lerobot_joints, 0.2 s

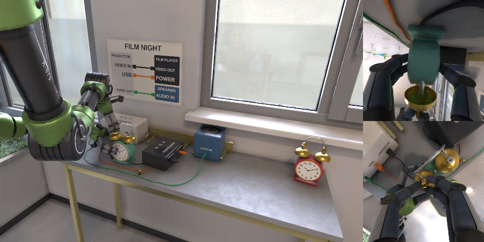R joints -36 12 93 8 -64 146, 532 80 154, 23 -12 -97, -45 -89 1, 6, tips 0 -13 144, 12 13 146, -12 8 145. L joints 5 0 71 83 -40 156, 537 64 66, 16 -90 -41, 98 18 0, 44, tips 0 30 145, 12 -31 146, -12 -30 146. Torso joints 696. Base. Camera -94 -657 578, 78 49 -38, 54 -84 2
{"right_j1.pos": -35.6, "right_j2.pos": 11.8, "right_j3.pos": 93.2, "right_j4.pos": 7.8, "right_j5.pos": -63.7, "right_j6.pos": 146.1, "right_grip.pos": 5, "right_thumb_x.pos": 0.0, "right_thumb_y.pos": -12.5, "right_thumb_z.pos": 143.9, "right_index_x.pos": 11.5, "right_index_y.pos": 13.2, "right_index_z.pos": 145.8, "right_middle_x.pos": -11.5, "right_middle_y.pos": 8.0, "right_middle_z.pos": 144.7, "left_j1.pos": 4.9, "left_j2.pos": 0.4, "left_j3.pos": 71.0, "left_j4.pos": 83.2, "left_j5.pos": -39.8, "left_j6.pos": 156.4, "left_grip.pos": 35, "left_thumb_x.pos": 0.0, "left_thumb_y.pos": 30.1, "left_thumb_z.pos": 144.6, "left_index_x.pos": 11.5, "left_index_y.pos": -30.6, "left_index_z.pos": 146.1, "left_middle_x.pos": -11.5, "left_middle_y.pos": -30.4, "left_middle_z.pos": 146.1, "t1.pos": 696.3, "forward.pos": 0.0, "left.pos": 0.0, "turn_left.pos": 0.0}

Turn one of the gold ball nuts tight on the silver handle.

{"right_j1.pos": -29.2, "right_j2.pos": 12.7, "right_j3.pos": 91.9, "right_j4.pos": 31.5, "right_j5.pos": -76.2, "right_j6.pos": 108.7, "right_grip.pos": 4, "right_thumb_x.pos": 0.0, "right_thumb_y.pos": -12.0, "right_thumb_z.pos": 143.7, "right_index_x.pos": 11.5, "right_index_y.pos": 12.0, "right_index_z.pos": 145.6, "right_middle_x.pos": -11.5, "right_middle_y.pos": 8.1, "right_middle_z.pos": 144.9, "left_j1.pos": 4.8, "left_j2.pos": 0.5, "left_j3.pos": 70.3, "left_j4.pos": 83.5, "left_j5.pos": -39.6, "left_j6.pos": 155.7, "left_grip.pos": 23, "left_thumb_x.pos": 0.0, "left_thumb_y.pos": 2.8, "left_thumb_z.pos": 135.1, "left_index_x.pos": 11.5, "left_index_y.pos": -7.7, "left_index_z.pos": 139.7, "left_middle_x.pos": -11.5, "left_middle_y.pos": -6.5, "left_middle_z.pos": 139.1, "t1.pos": 695.9, "forward.pos": 0.0, "left.pos": 0.0, "turn_left.pos": 0.0}
